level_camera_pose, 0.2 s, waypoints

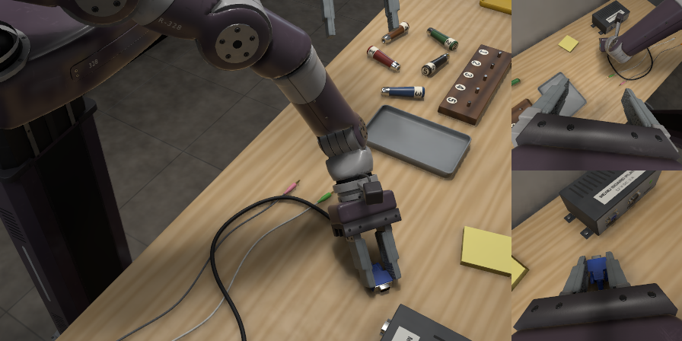R 193 712 478, 26 67 -70, -94 0 -35, 33. L 176 476 803, 12 73 -67, -99 6 -11, 94. Camera 733, 0 71 70, 100 0 0
R548678369526567430406500465033 L544619451512573433401506489094

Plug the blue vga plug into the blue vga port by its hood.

R548675369526567430406500465000 L544619451512573433401506490094
